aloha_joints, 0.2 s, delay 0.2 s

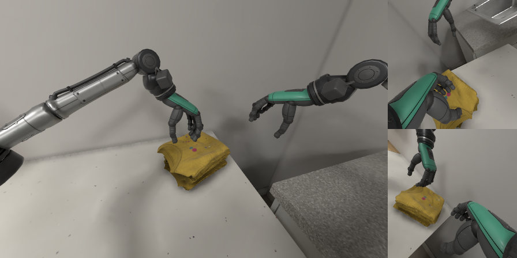R joints 109 74 -84 107 103 -54 -3, 546 -232 1045, 13 18 -98, 78 58 21, 70, tips 15 4 125, 21 89 125, 4 89 125, -13 89 122, -27 90 109. L joints 97 27 -68 82 98 -83 -9, 530 10 1014, -19 8 -98, -37 92 15, 46, tips 15 -16 124, 21 -77 125, 4 -78 125, -13 -78 121, -28 -80 109. Torso joints 201. Base. Head -2 22. Camera 173 -3 1270, 85 -3 -53, -3 -100 1
[1.695, 0.469, -1.195, 1.433, 1.703, -1.451, -0.162, 0.48, 0.015, -0.016, 0.124, 0.021, -0.077, 0.125, 0.004, -0.078, 0.125, -0.013, -0.078, 0.121, -0.028, -0.080, 0.109, 1.910, 1.292, -1.473, 1.872, 1.799, -0.945, -0.051, 0.73, 0.015, 0.004, 0.125, 0.021, 0.089, 0.125, 0.004, 0.089, 0.125, -0.013, 0.089, 0.122, -0.027, 0.090, 0.109, 0.201, 0.000, 0.000, 0.000, -0.034, 0.385]

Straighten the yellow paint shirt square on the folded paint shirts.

[1.681, 0.387, -1.172, 1.361, 1.776, -1.544, -0.418, 0.49, 0.014, -0.016, 0.124, 0.021, -0.078, 0.125, 0.004, -0.078, 0.125, -0.013, -0.078, 0.121, -0.028, -0.080, 0.109, 1.910, 1.292, -1.473, 1.872, 1.799, -0.945, -0.051, 0.73, 0.015, 0.004, 0.125, 0.021, 0.090, 0.125, 0.004, 0.089, 0.125, -0.013, 0.090, 0.122, -0.028, 0.091, 0.108, 0.201, 0.000, 0.000, 0.000, -0.034, 0.385]
